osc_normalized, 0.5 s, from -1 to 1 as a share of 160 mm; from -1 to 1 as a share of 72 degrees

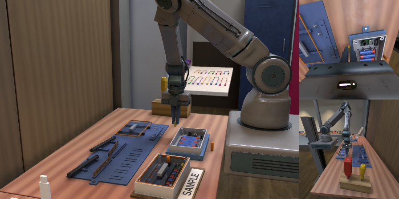R 382 -212 70, 0 0 -100, -100 8 0, 5. Base. Camera 155 1029 470, 26 -94 -24, -96 -26 0

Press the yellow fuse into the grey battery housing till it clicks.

[-0.004, -0.005, 0.001, 0.000, 0.000, 0.000, 1.00, -0.141, -0.006, 0.043]
